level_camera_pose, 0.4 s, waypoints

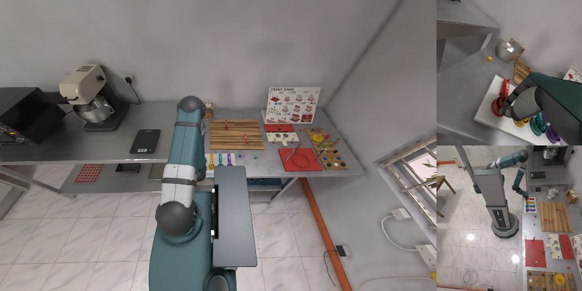R -109 873 478, -6 99 16, 17 -15 97, 0, tips 15 35 125, 17 51 125, 6 44 66. Base. Head -90 53. Camera 922, 0 80 60, 100 0 0
R473718370494599516517485597000t500500500i500500500m500500500 B500500500 E500500

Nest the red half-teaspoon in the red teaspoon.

R473718369494599516517485597005t500498500i498511500m500500507
